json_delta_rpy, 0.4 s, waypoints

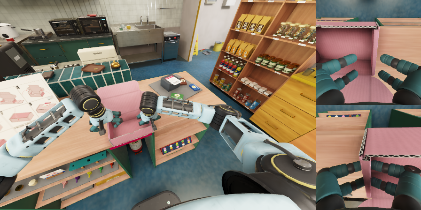R 497 -103 893, 34 -4 -94, -3 100 -5, 3, tips 19 -10 107, 19 9 107, -19 10 107, -19 -10 107. L 486 95 946, 18 -4 -98, -4 100 -5, 39, tips 18 28 112, 19 -28 112, -19 -28 113, -19 28 112. Base. Head -20 45. Camera 131 -27 1386, 66 -24 -71, -34 -94 0

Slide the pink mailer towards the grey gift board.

{"right": {"position": {"x": 27.6, "y": -32.5, "z": -0.3}, "rotation": {"roll": 0.0, "pitch": -0.1, "yaw": -0.1}, "grip": 0.00, "thumb": {"thumb_x": 0.0, "thumb_y": 8.5, "thumb_z": -5.7}, "index": {"index_x": 0.0, "index_y": -13.5, "index_z": -10.5}, "middle": {"middle_x": 0.0, "middle_y": -13.7, "middle_z": -10.5}, "ring": {"ring_x": 0.0, "ring_y": 13.7, "ring_z": -11.1}}, "left": {"position": {"x": 26.8, "y": -48.7, "z": 8.3}, "rotation": {"roll": -0.2, "pitch": -7.4, "yaw": -0.3}, "grip": 0.36, "thumb": {"thumb_x": 0.0, "thumb_y": 0.5, "thumb_z": 0.4}, "index": {"index_x": 0.0, "index_y": 0.2, "index_z": -0.6}, "middle": {"middle_x": 0.0, "middle_y": -0.3, "middle_z": 0.1}, "ring": {"ring_x": 0.0, "ring_y": 0.2, "ring_z": 0.5}}, "base": {"forward": -0.1, "left": -0.2, "turn_left": 0.0}}
